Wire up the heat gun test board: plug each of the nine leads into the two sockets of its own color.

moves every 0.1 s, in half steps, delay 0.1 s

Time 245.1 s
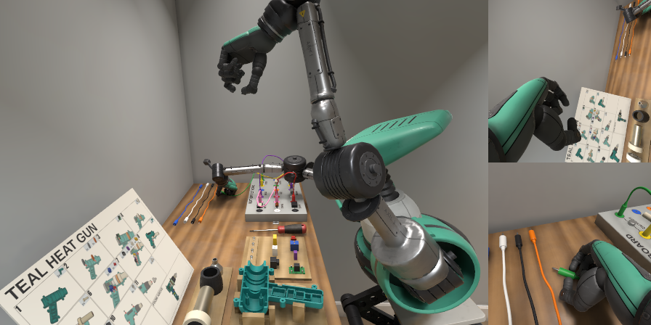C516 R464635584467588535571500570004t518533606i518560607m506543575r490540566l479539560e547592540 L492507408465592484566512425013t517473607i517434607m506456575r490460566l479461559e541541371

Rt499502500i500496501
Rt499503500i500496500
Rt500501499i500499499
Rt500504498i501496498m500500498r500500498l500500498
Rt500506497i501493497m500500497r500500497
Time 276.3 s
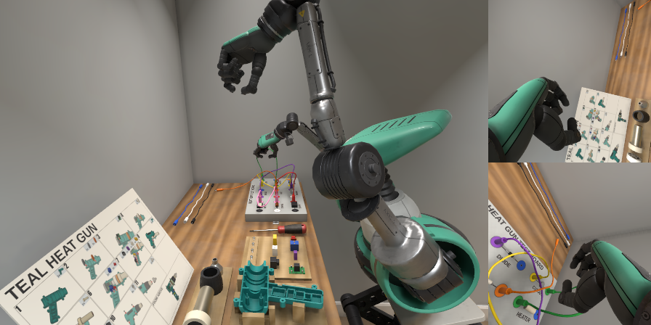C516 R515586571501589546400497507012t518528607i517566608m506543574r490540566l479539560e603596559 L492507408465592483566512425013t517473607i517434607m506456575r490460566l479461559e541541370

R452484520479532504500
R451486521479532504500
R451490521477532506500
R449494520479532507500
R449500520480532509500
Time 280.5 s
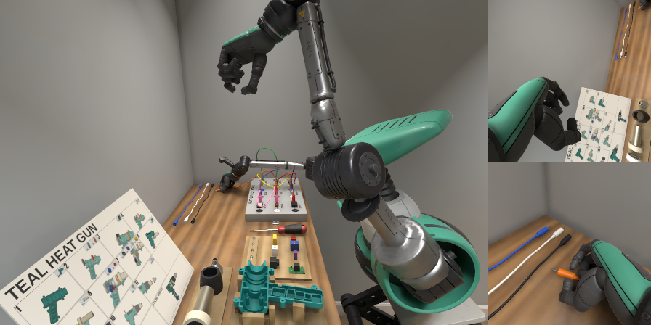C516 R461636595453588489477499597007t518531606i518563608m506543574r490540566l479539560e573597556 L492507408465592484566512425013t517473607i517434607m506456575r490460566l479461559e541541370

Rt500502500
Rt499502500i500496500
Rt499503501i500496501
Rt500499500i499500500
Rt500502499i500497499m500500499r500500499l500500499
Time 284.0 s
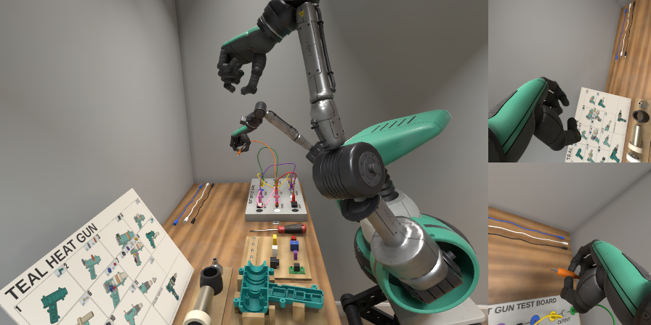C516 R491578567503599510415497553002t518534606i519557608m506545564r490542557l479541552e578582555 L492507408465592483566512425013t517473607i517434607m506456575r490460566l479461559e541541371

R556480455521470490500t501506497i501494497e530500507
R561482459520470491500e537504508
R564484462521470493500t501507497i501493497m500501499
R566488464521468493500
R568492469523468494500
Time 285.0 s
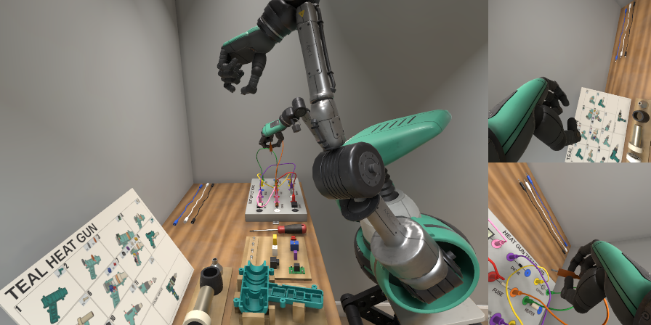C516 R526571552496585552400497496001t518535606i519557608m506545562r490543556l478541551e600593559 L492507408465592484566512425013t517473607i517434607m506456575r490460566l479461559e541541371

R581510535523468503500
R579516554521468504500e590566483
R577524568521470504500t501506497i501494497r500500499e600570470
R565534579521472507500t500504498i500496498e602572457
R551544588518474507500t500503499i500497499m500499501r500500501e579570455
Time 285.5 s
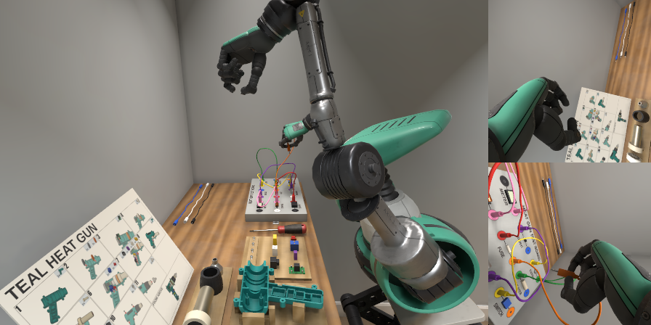C516 R543574563478574564404497471001t518535606i519557608m506545562r490543556l478541551e619607556 L492507408465592484566512425013t517473607i517434607m506456575r490460566l479461559e541541371

R531554593511484506500m500499502l500500501
R514564593506492503500m500499503r500499502l501500502
R502572586
R495576579t501504498i501496498e518528479
R493576566t501505498i501495497m500500499r500500499e513526482
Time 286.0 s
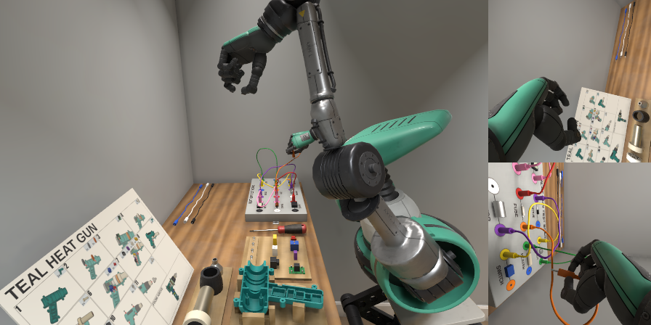C516 R550590588467567567409496459001t517534606i518557608m506544565r490542558l479541553e634622545 L492507408465592484566512425013t517473607i517434607m506456575r490460566l479461559e541541371

R493574555r500501499l500500499e508526483
R494564542t501506497i501494497m500501498r500501498
R494556534i501495498l500500499
R494552528t501505498i501496498
R496548524t500503499i500497498r499500500
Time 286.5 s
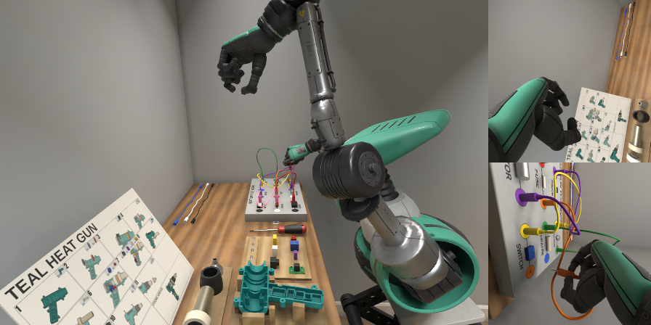C516 R548607601467567567409497459001t518535606i519557608m506545563r490543556l478541552e636627541 L492507409465592484566512425013t517473607i517434607m506456575r490460566l479461559e541541371

R497530514m500499501r500500501l500500501
Rm500499502
R500500500r500499501
hold
hold
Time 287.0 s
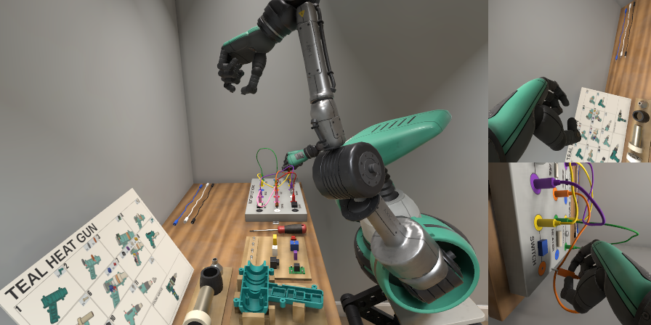C516 R548612604468567567409497459001t518534606i518557608m506544565r490542558l478541553e637627541 L492507408465592484566512425013t517473607i517434607m506456575r490460566l479461559e541541371

hold
R500498500
R500496500
hold
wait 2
R499472504494500497500e483484520
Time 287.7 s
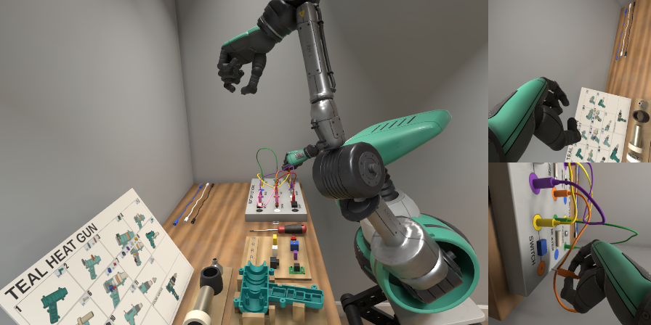C516 R548612604468567567409497459001t518534606i518557608m506544565r490542558l478541553e637627541 L492507408465592484566512425013t517473607i517434607m506456575r490460566l479461559e541541371

R497444508486498494500e468464538
R496428510483498492500m500500501r500500501l501499501e458448548
R496430510483500492500e455444545
R496430510483502492500
R496430510483502492500
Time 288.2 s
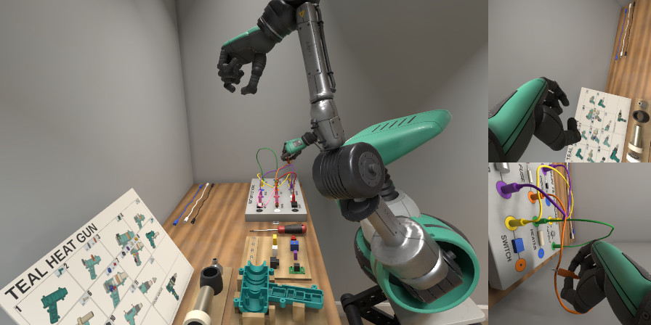C516 R547597606472577557409497459001t518534606i518557608m506544566r490542559l479540553e627615551 L492507408465592484566512425013t517473607i517434607m506456575r490460566l479461559e541541370

R496430510483500492500
R497436508483500492500
R497458506t500504498i501496498
Rt500503499i501497499m500500499r500501499l500501499
R501498501500500500500
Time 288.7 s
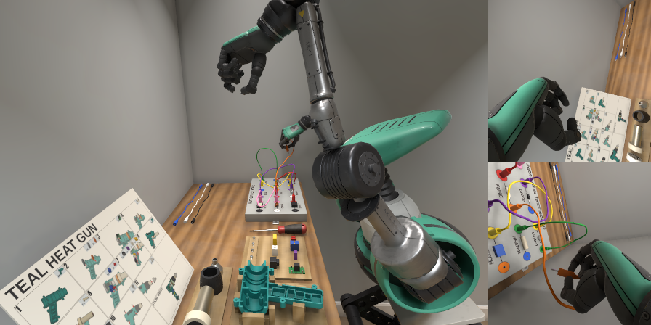C516 R546585607476585548409497460001t517534606i519557608m506544566r490542559l479540553e617605557 L492508408465592484566512425013t517473607i517434607m506456575r490460566l479461559e541541370

hold
Rm500500501
R500500497503500500500
R499508496514500506500
R496518493525500511500
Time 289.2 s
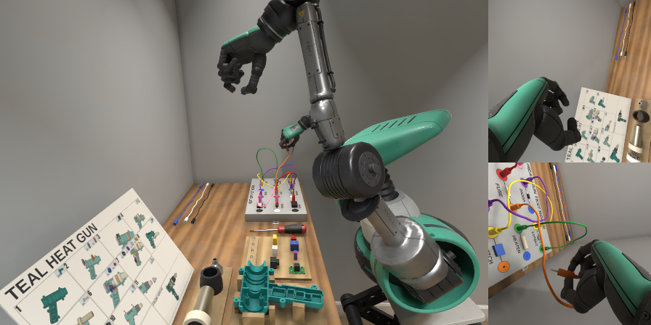C516 R546585607475583551409497459001t517534606i519557608m506544566r490543558l478541553e618606556 L492507408465592483566512425013t517473607i517434607m506456575r490460566l479461559e541541371

R496522490531500514500i500496498r500499501l500499501e547548476
R494524489533500515500e540552474
R493524490533500515500e541550470
R491526489530500515500e537548469
R491534492521500510500
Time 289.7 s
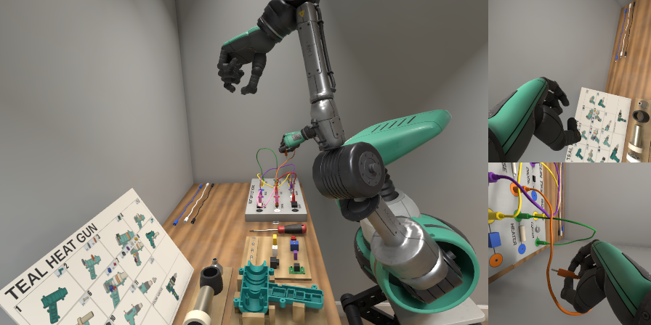C516 R544590606467563570409497459001t517534606i518557608m506544566r490542559l478540554e627616551 L492507409465592483566512425013t517473607i517434607m506456575r490460566l479461559e541541371

R491546494513500507500
R490554499
R492560500500500500500
R499558499494498497500
R510554499492498497500e511518483
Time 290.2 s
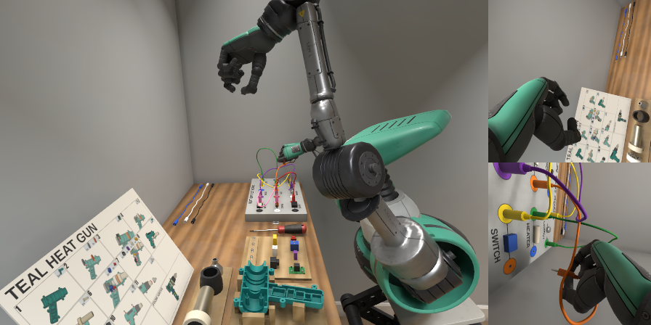C516 R542604605464557574409497458001t517534606i518557608m506544566r490542559l478540554e635625543 L492507409465592483566512425013t517473607i517434607m506456575r490460566l479461559e541541371

R527546499487500496500e511518483
R537536497484500493500e513512484
R530522499489500494500
R513506499
hold
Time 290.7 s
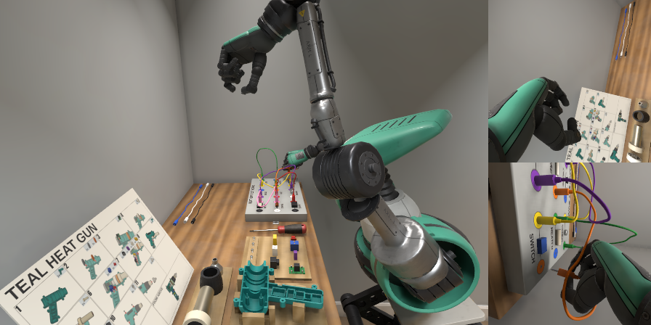C516 R548612604466565568409497459001t517534606i518557608m506544566r490542559l478540554e637628540 L492507409465592483566512425013t517473607i517434607m506456575r490460566l479461559e541541370

hold
R499512499
R499524499
R500526497
R500518497
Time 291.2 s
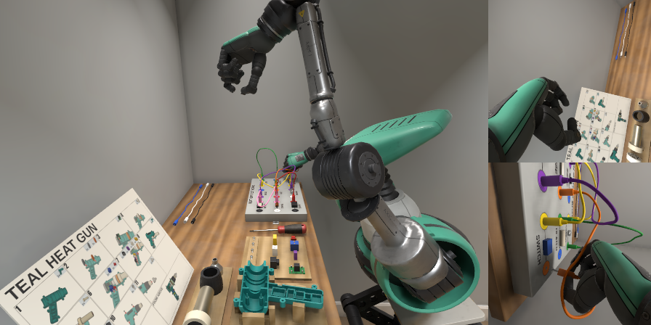C516 R548615604467565568409497459001t517534606i518557608m506544566r490542559l478540554e638628539 L492507408465592484566512425013t517473607i517434607m506456575r490460566l479461559e541541370

R500510500
R500506500
R503504497499500499500
R504502493
R504500490496500499500
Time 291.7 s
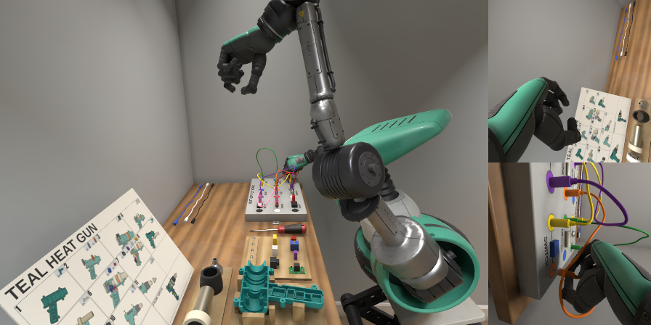C516 R548618604467565568409497459001t517534606i518557608m506544566r490542559l478540554e639629538 L492507408465592484566512425013t517473607i517434607m506456575r490460566l479461559e541541370

R506500491
hold
R501502499
hold
hold
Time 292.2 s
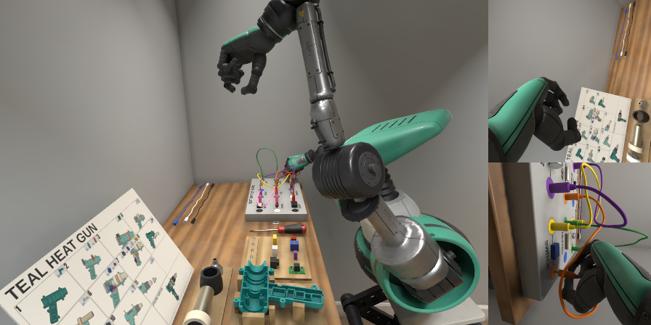C516 R549618602467567567409497459001t517534606i518557608m506544566r490542559l478540554e640629537 L492507408465592484566512425013t517473607i517434607m506456575r490460566l479461559e541541370

Rt501504498i501496498
Rt501505498i501495498m500500499r500501499l501501499
Rt501508497i501492496
Rt502515492i503485491
R501502499t504524484i505478483
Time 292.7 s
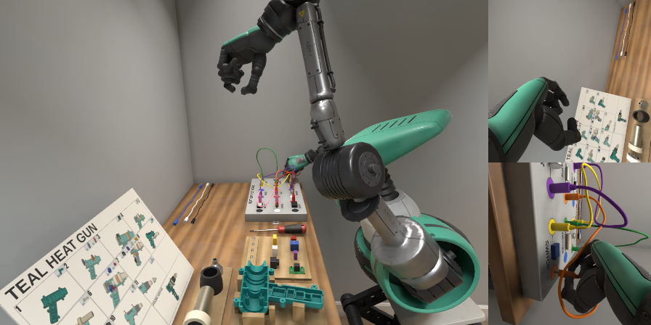C516 R549618602467567567409497459000t517535606i518557608m506544565r490542558l479541553e640629537 L492507408465592484566512425013t517473607i517434607m506456575r490460566l479461559e541541370

R501508499t505527480i507475479m500501499r499500499l500500499
R503514500m500501498
R503520500t505527480i507474479r500501498e499514493
R503522500l500500499e500514492
R501526501t505527480i507473478
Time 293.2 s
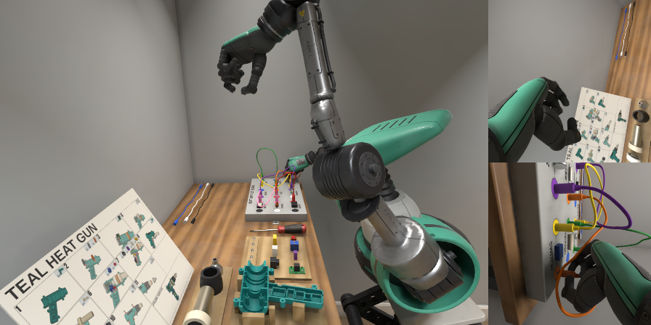C516 R549620602467566567409496459000t516537605i518558609m506545563r490543556l478541552e640631536 L492508408465592484566512425013t517473607i517434607m506456575r490460566l479461559e541541371

R503524503
R503522503
R501520501
hold
hold
R501512501t506523484i506474480
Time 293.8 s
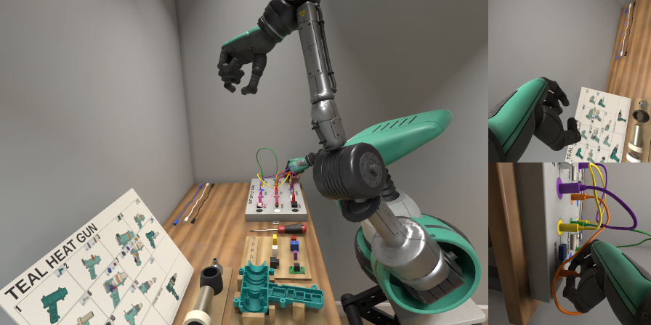C516 R549621602467566567409496459000t515537605i518559609m506545563r490543556l478541551e640631535 L492508408465592484566512425013t517473607i517434607m506456575r490460566l479461559e541541370

R501506501t504512493i503486490m500499504r499500503l500499501
R501504501t502497500i500501497m500500507r500496506l501498506
R501500501t502491503i499508499m500499510r500496507l501498508
R504492496t501489504i498508500r500498508
R504480493t501492502i499507501m500500503r500500506
